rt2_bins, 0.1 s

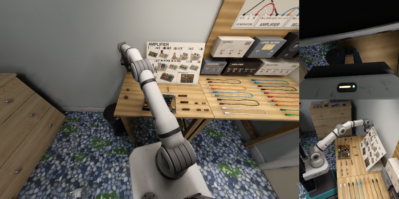R 828 115 17, 21 -8 -97, -35 -94 0, 23. Base. Head -14 50. Camera -2 131 552, 62 -15 -77, -24 -97 0

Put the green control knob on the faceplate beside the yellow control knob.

0 128 128 128 128 128 128 202 128 128 128 128 128
